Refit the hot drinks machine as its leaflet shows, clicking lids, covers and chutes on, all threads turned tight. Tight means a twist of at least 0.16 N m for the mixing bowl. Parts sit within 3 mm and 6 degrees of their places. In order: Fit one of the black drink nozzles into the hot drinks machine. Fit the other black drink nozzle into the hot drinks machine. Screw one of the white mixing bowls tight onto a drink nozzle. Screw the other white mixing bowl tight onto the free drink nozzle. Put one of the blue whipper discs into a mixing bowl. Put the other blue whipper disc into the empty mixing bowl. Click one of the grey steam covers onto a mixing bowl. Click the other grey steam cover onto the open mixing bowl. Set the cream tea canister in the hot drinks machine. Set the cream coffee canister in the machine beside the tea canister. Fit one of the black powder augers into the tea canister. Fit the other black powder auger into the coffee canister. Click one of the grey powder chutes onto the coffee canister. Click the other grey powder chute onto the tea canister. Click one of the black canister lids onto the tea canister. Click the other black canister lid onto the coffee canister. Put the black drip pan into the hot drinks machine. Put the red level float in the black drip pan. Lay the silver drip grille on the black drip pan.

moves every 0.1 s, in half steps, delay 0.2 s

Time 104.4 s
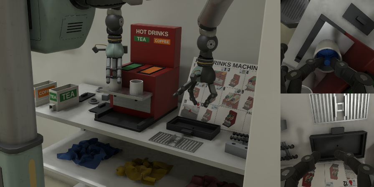C517 R559606561496600499416497554025t500478645i523603629m500521646r477603629e560492499 L473591610501600500503500600006t500513644i523421644m500489646r477417643e411487635

Lt500497499m500506498
L497496500t500501500m500499500
hold
Lt500501500
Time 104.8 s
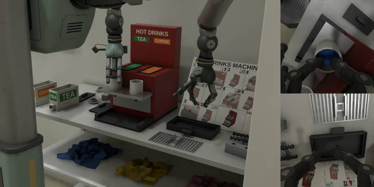C517 R559606561496600499416497554025t500478645i523603629m500521646r477603629e560492499 L473591609501600500503500600007t500513644i523421644m500489646r477417643e411487635

Lm500500499
Lt500503500m500498500
hold
Lm500498500
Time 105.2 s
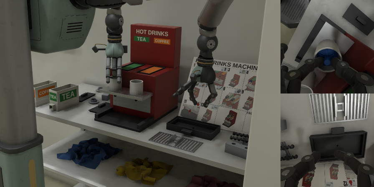C517 R559606561496600499416497554025t500478645i523603629m500521646r477603629e560492499 L473591609501600500503500600010t500515645i523421644m500487646r477417643e411486635

Li500491496m500498500r500493496
hold
Lr500494496
Li500497498
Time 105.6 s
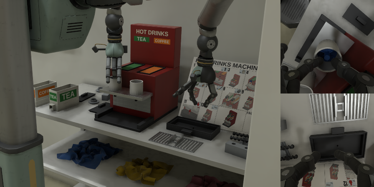C517 R559606561496600499416497554025t500478645i523603629m500521646r477603629e560492499 L473591609501600500503500600013t500516644i523420644m500485646r477416643e411486635

Lt500502500
hold
L496494501m500498501
L491472504
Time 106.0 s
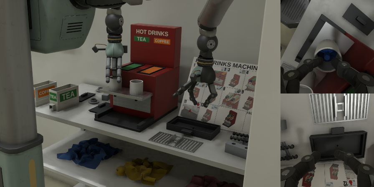C517 R559606561496600499416497554025t500478645i523603629m500521646r477603629e560492499 L473591609501600500503500600014t500517644i523413640m500485646r477410639e411486635

L478452511t500503500m500497500
L445462534t500503501i500493495m500497500r500494496
L411482557i500489492r500491493e405484524
L399494576502496499500i500488492r500490492e391492522
